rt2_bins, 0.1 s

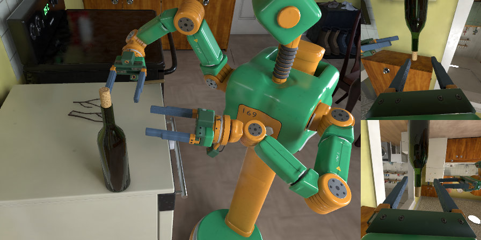R 377 -301 262, 81 53 -25, -53 84 6, 70. L 416 -151 289, 55 -84 5, 83 53 -17, 56. Camera 782 184 717, -62 -44 -65, -61 79 5

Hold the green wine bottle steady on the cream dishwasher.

0 132 127 127 132 119 132 32 131 124 128 121 117 124 76
